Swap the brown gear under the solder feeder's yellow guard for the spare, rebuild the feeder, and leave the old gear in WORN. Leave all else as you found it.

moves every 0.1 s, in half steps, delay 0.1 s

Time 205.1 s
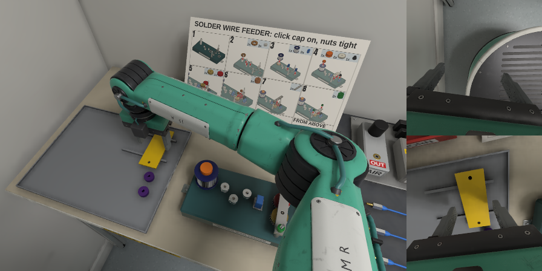C553 R456636345500600500595500468069e532579291 L384754258505599515591502459110e352639184

hold
hold
R501510498
R503522499
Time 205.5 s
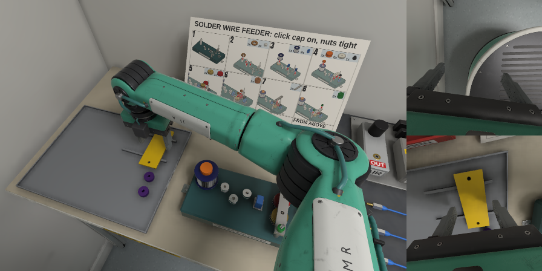C553 R457636345500600500595500468069e532579291 L384754258505599515591502459110e352639184

R501528498
R501526498
R501516498
hold
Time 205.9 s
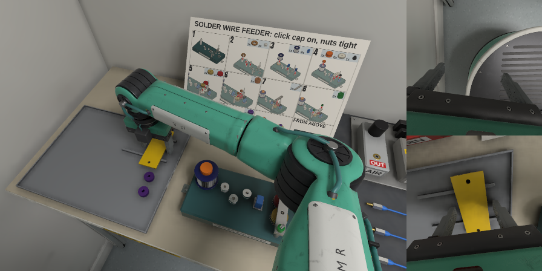C553 R457642346500600500595500468069e532581291 L384754258505599515591502459110e352639184

hold
R501498498500500500460
R501498498500500500460
R501498498500500500460
R501498498502500501460
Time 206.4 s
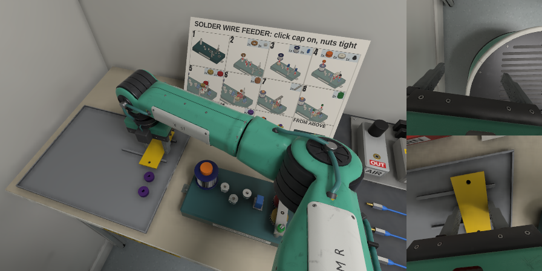C553 R457642346500600500595500468051e532581291 L384754258505599515591502459110e352639184

R499498497502500501490
R501498498500500500490
R501498498500500500490
hold
